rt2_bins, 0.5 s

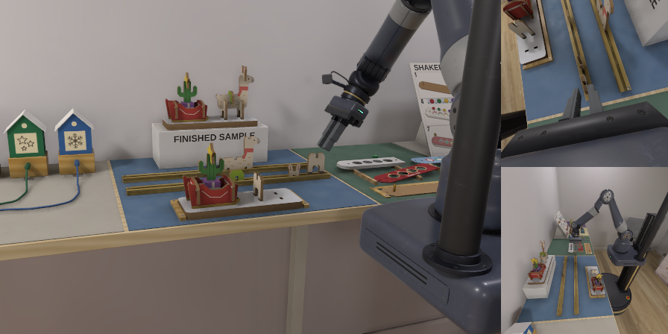R 516 54 87, 0 53 -85, 100 0 0, 17. Base. Camera -540 629 371, 90 -32 -28, -33 -94 3

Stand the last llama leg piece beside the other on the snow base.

0 129 145 98 128 128 128 217 128 128 128
